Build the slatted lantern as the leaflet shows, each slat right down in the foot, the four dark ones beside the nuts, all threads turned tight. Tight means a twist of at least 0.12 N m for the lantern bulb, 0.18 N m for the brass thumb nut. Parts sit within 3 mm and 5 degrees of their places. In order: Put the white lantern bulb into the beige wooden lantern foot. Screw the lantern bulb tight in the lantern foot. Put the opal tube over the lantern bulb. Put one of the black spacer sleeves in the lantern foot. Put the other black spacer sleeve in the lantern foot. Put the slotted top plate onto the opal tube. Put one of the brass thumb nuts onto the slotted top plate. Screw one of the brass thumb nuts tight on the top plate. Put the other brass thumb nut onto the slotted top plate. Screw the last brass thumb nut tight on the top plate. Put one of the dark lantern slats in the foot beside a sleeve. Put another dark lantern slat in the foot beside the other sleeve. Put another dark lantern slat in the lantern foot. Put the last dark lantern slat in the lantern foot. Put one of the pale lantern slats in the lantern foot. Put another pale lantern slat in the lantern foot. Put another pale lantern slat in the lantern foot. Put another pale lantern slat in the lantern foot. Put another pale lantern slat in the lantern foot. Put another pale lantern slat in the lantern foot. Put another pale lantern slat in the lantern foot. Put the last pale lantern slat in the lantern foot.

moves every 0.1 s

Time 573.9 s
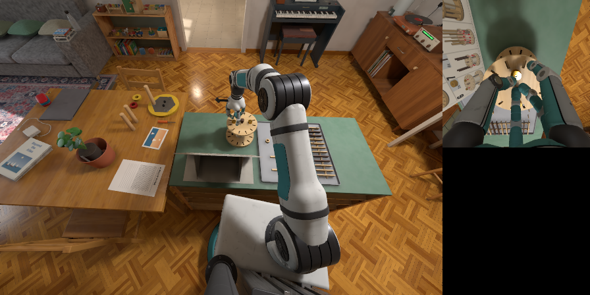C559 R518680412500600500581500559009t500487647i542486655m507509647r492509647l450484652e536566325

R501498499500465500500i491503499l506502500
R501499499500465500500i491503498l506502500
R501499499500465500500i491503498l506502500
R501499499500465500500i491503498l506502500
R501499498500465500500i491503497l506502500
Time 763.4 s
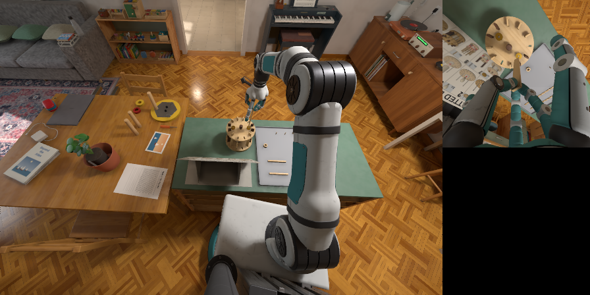C559 R543659411500600499597500474003t500490646i590471645m505507646r494507646l410471645e547553316

R500499538501536500500t499513492m494488493r508490493
R500502534501533500500
R500507529501529500500
R501510519501521500500
R501511509501512500500
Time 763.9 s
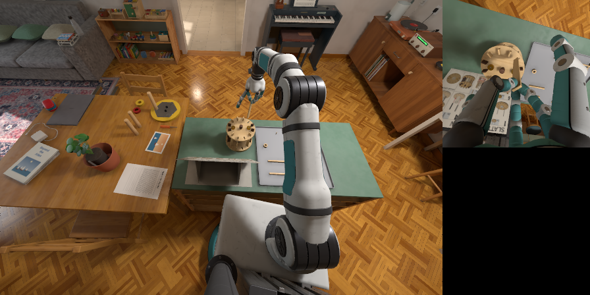C559 R543662426500600500571500430003t500490646i590471645m506507646r494507647l410471645e547569328

R501507502501505500500
R500503499
Rt499513492m495488492r507489492
R501500499
hold
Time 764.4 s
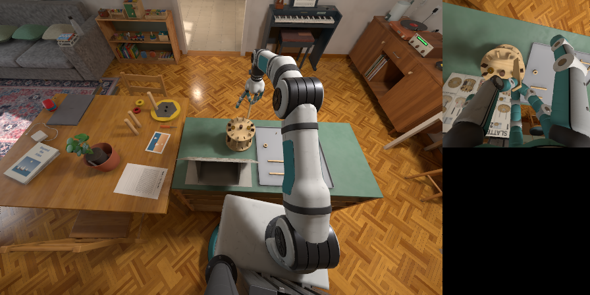C559 R543664427500600500570500428003t500490646i590471645m506507646r494507646l410471645e547571329

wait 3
R501498498
Rt499513492m496489493
R502499498
hold
R501499498
hold
hold
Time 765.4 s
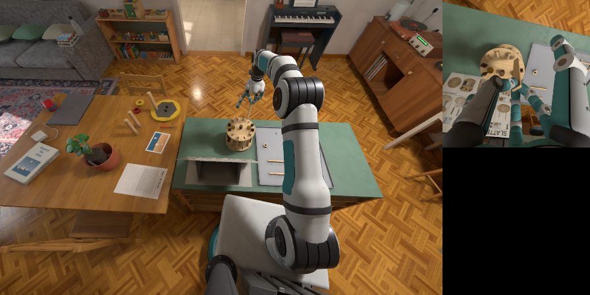C559 R543664427500600500570500428003t500490646i590471645m506507646r494507646l410471645e547571329

R501500497
R502501496
R503502495
R503502495
R502502495
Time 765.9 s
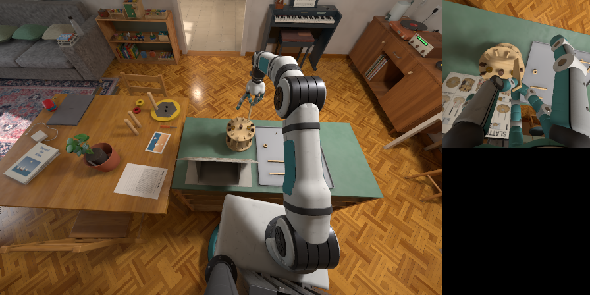C559 R544666425500600500570500428003t500490646i590471645m506507646r494507646l410471645e547570329

R502503495
R503503495
R503503495t499514492m497489494r507488491
R502504497
R501504498
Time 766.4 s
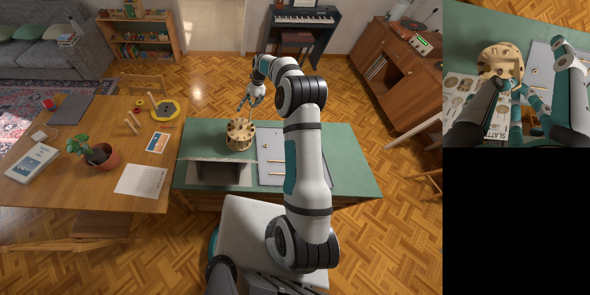C559 R544668424500600500570500428003t500490647i590471645m506506646r494506646l410471645e547569328

R501505498
R501505498
R501505499
R501505498
R501507498
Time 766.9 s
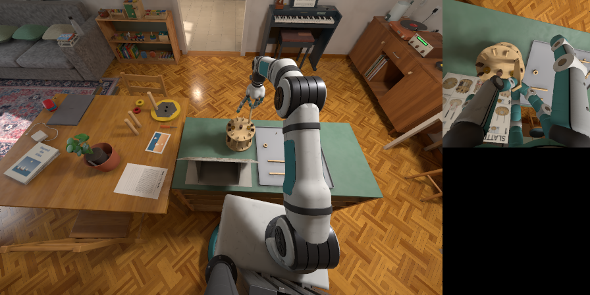C559 R544671424500600500570500428003t500489647i590471645m507506646r494506645l410471645e547570329

R501498499
Rt499515491m496491495r505490494
hold
hold
hold
hold
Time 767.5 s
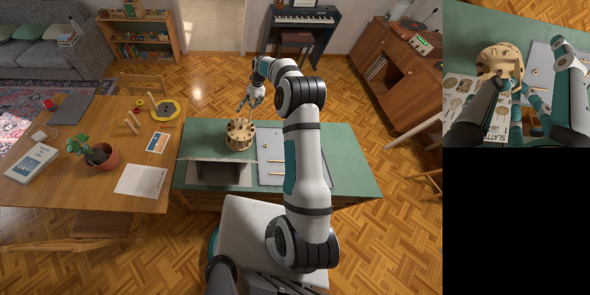C559 R544670424500600500570500428003t500489647i590471645m507506647r495506646l410471645e547570329

R500496498
R500494499
R499491501
R497490503499500500500
R495490505
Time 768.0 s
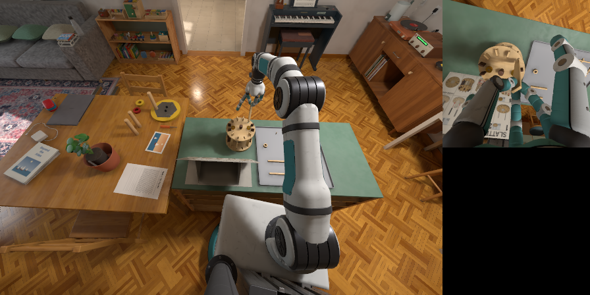C559 R543666426500600499570499428003t500489647i590471645m507506647r495506646l410471645e547570329

R494491506
R495493504t500516490m494491494r504490493
R497495502
hold
hold
R501499499
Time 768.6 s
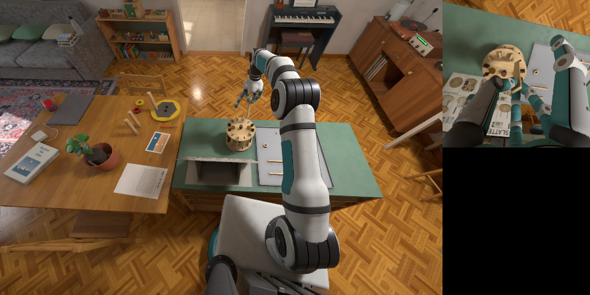C559 R541664428500600499570499428003t500489647i590471645m507506647r495506645l410471645e546573330

hold
Rm495491494r503489494
R502500498
R502501497
R503501496501500501500
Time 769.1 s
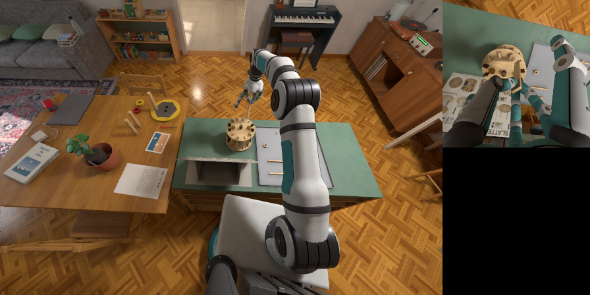C559 R541665428500600499570499428003t500489647i590471645m507506646r494506646l410471645e546573330

R504502495
R504502495501501501500
R503503496
R504503496502500500500
R504503495
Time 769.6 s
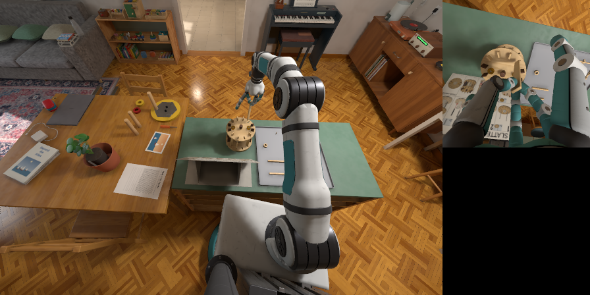C559 R543667426499600501569502428003t500489647i590471645m507506646r494506646l410471645e547570328

R504502495501500501500
R504502496501500501500
R504503496502500501500
R503503496t501516489r503490494
R502503497
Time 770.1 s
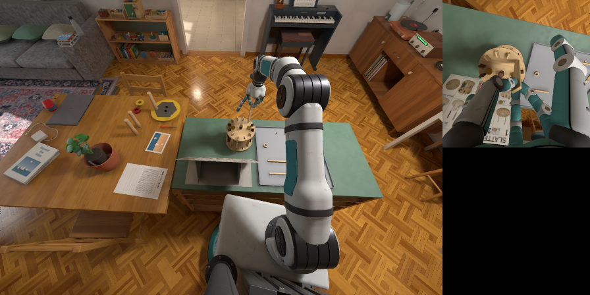C559 R544669425498600504569504428003t500489647i590471645m507506646r494506646l410471645e548568327

R501504498
R501505498t501516490m495492495
R501504498
R501504498t501516490r502490494
R501504499t501516490
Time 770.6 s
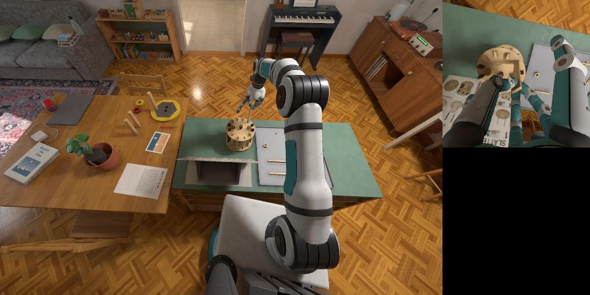C559 R544672424498600504569504428003t500489647i590471645m507506647r494506646l410471645e548569328

R501505499t501516490
R501504498t501516490
R501503498t501517490
Rt501517490
Rt501517490
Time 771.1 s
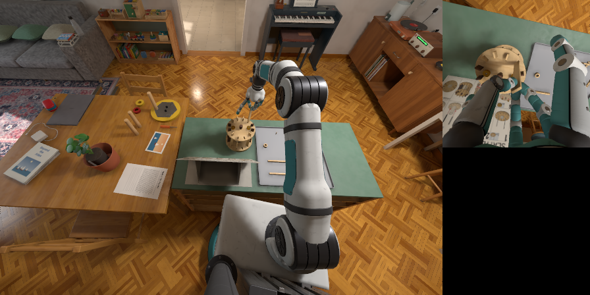C559 R544674424498600504569504428003t500490647i590471645m507506647r494506645l410471645e548570328

Rt502516490
Rt502516489
Rt502516489
Rt502516489
R501501499t502516490r502490495
R501509499t502516490
R501518498t502516490
R501528498501500500500t502516490
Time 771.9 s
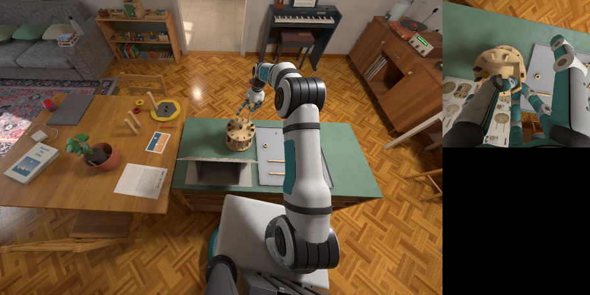C559 R544678425498600504569504428003t500490647i590471645m507506647r494506646l410471645e548572330

R501535498t502516490
R500537499t502517490
R500536499t502517490m496491495
R501529498t502517489
R501522498t502516489
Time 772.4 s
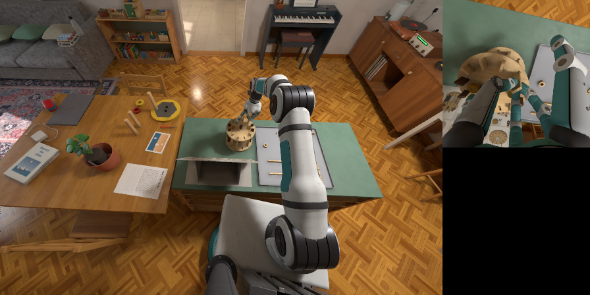C559 R544697424498600504569504428003t500490647i590471645m507507647r494507646l410471645e548581334

R501514499t502516489
R501510498t502516489
R501508499t502516489
R501508499t502516489
R500506498t502516490
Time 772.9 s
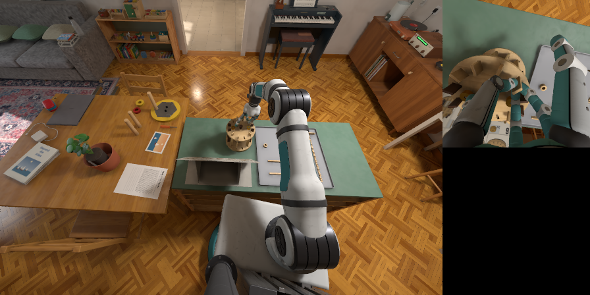C559 R544703425498600505569505428003t500491646i590471645m506507647r493507646l410471645e548585336

R500507498t502515490m496490494
Rt502515491
Rt502515491
Rt502515491
Rt502515491
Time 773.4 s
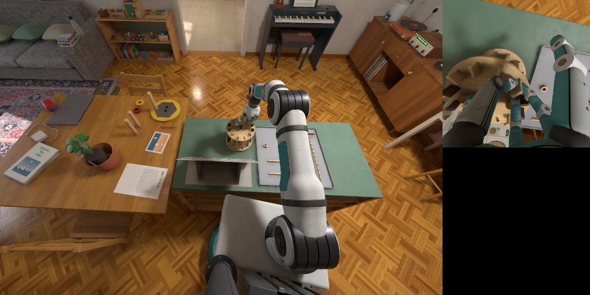C559 R544704425498600505569505428003t500491646i590471645m506508647r493507647l410471645e548586336

Rt502515491
R501499498t502515491r504489494
R501498498499500500500t502515491
R500497499499500499500t502515490
R500497499499500498500t502515490
R500497499499500498500t502514490
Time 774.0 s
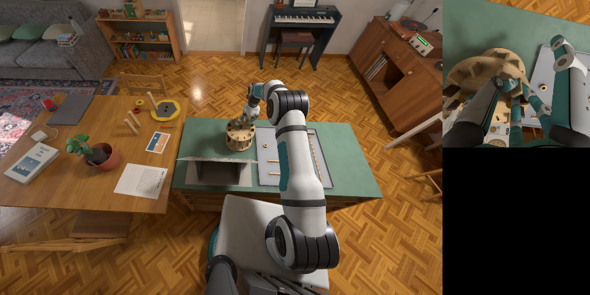C559 R544704425500600503569502428004t500491646i590471645m506508647r493508647l411471645e547586336

R500498499499500498500t502514491r504488493
R500499499499500499500t502514491m496489493
Rt502514491
Rt502514491
Rt502514492r505488493
Rt502514492
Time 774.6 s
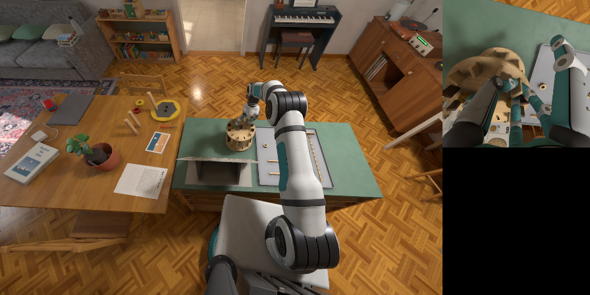C559 R544704425501600502569501428004t500491646i590471645m506508647r493508647l411471645e547588336

R500498499500500499500t502514492
R500498499499500499500t502514491
R500499499499500499500t502514491
R501500499499500499500t502514491
R501501499t502514491
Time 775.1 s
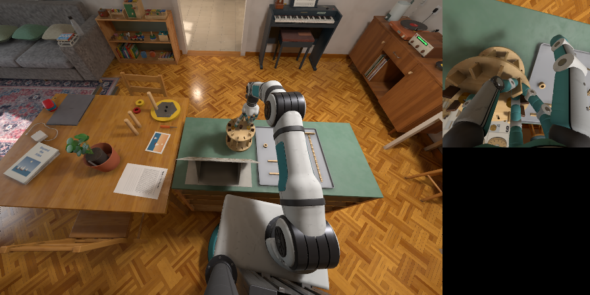C559 R544704425503600500569498428004t500491646i590471645m506508647r493508647l411471646e546589336

R500502499t502514491
R500502499t502514491
R501502498t502513491r505488492
Rt502513491
Rt502513491
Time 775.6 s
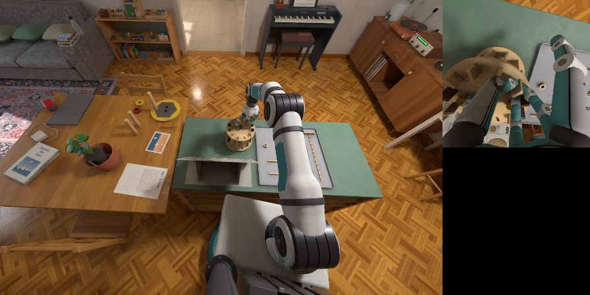C559 R544705425503600500569498428004t500491646i590471645m506508647r493507647l411471646e546590337

R500499499t502513492
Rt502513492
Rt500497500m502502500r498503500
Rt500495500m502503500
hold
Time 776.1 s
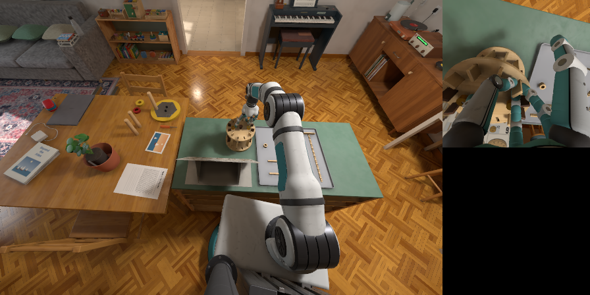C559 R543705425503600500569498428008t500489646i590471645m507509647r492509646l411471646e546590337

Rt500497500m502502500r497502500
Rt500501500m501500500r497502500
Rt500502500m499499500r498501500
Rr501500500
hold
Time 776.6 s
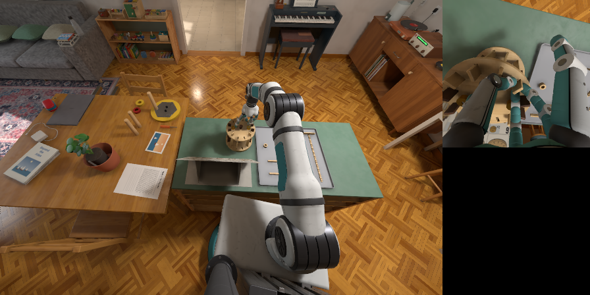C559 R543705425503600500569498428010t500488646i590471645m508510647r490511646l411471646e546590337

Rt500501500
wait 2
R501492499
R501483499
R501472498
R501466498m500499500
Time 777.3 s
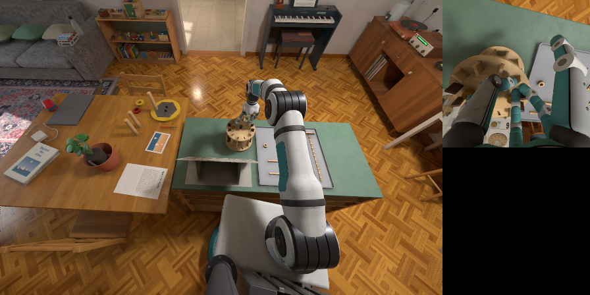C559 R544699425503600500569498428009t500489646i590471645m507510647r491511646l411471646e546586335

R501468499t500499500m501500500
R501476499t500498501m501501500
R501487499
Rt500498501
hold
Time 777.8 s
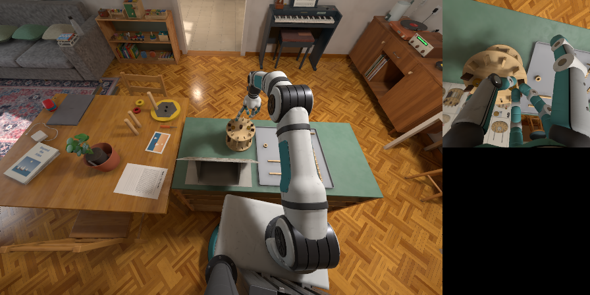C559 R544689425503600500569498428012t500486647i590471645m508511647r491511646l411471646e546580333

Rm500501500
B500499500
B501493500
B503481500
B506467500
B508454500
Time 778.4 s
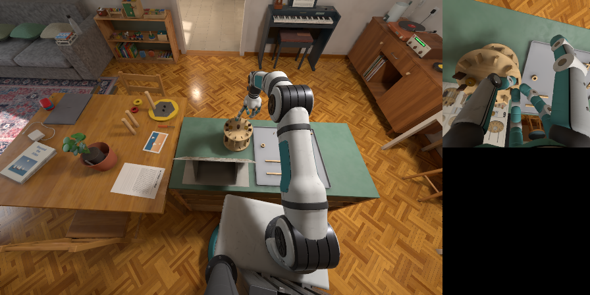C559 R545689425503600500569498428012t500486647i590471645m508511647r491511646l411471646e549580333

B509446500
B509441501
R498498498 B510441501
B509443500
B508449500
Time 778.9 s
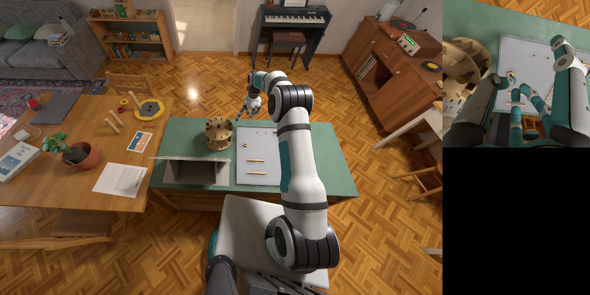C559 R543689425503600500569498428012t500486647i590471645m508511647r491511646l411471646e546580333

B507458500
B505470500
B503484500
hold
hold
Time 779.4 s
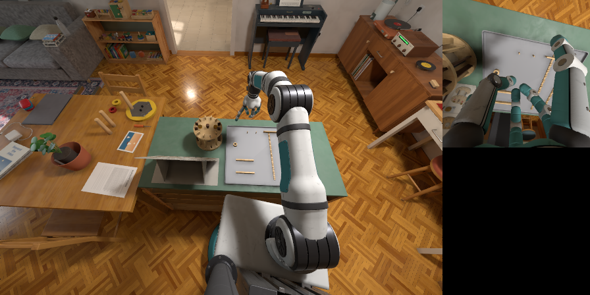C559 R543689425503600500569498428012t500486647i590471645m508511647r491511646l411471646e545580333

hold
hold
hold
R516505499501488501500t500499500i518494489m500501500r500501501l481494488
R529512499503475502500
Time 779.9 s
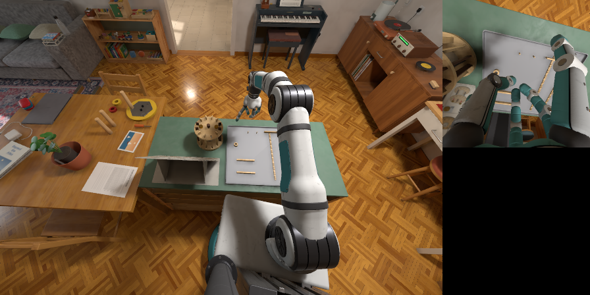C559 R546690425503600501574499433012t500486647i593470644m508511647r491511646l408470644e547580333

R540517499504467502500i515495490r500501500
R545518500504463501500i508497493l490497492
R546519499505462500500i507497494l493498494
R545519500506462500500
R544519499506462499500
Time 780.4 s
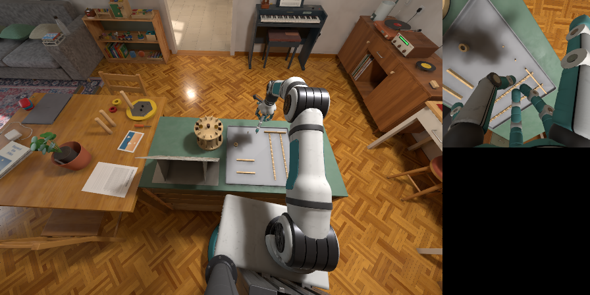C559 R568700426497600509600503494014t500485647i611464630m508512647r491512646l388464630e560583334

R544519499506463499500l499499499
R544518500506463498500
R545518500507463497500
R544519499507463497500
R544519499508463496500
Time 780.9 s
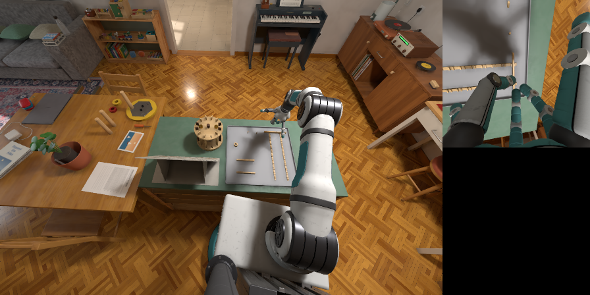C559 R592711426492598517581496559014t500485647i612463630m508512647r491512646l387463629e573592334

R544519500508463496500
R545519500509463495500
R545520500509463494500
R541522499509465494500
R534525499508471494500
